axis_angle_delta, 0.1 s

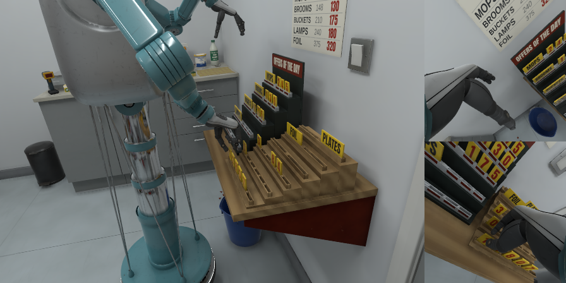R 321 -203 67, 9 -1 -100, 99 -12 9, 5, tips 15 32 124, 16 62 125, 6 44 74. L 432 221 398, 0 0 -100, -100 0 0, 96, tips 15 12 123, 21 -106 124, 4 -106 125. Base. Camera 164 -1015 479, 11 90 -42, 98 -16 -9

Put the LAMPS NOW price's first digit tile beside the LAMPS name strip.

right position: 0.0 0.1 -1.1; gripper: 0.6; thumb: 0.0 0.0 0.0; index: 0.0 0.0 0.0; middle: 0.0 0.0 0.0
left position: 0.0 0.0 0.0
